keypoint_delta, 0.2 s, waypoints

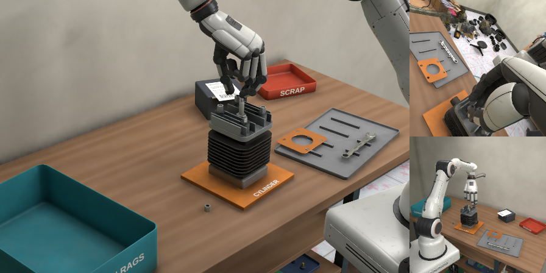R 94 683 1449, -1 100 1, 97 1 -24, 13, tips 21 49 176, 34 84 178, 9 84 177, -14 58 93, -31 56 84. Base. Camera 904, 1 49 87, 100 -2 0

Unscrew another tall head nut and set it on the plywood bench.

R501501502504499514497499480t500500500m500499500r500500501l500500500 B500500500
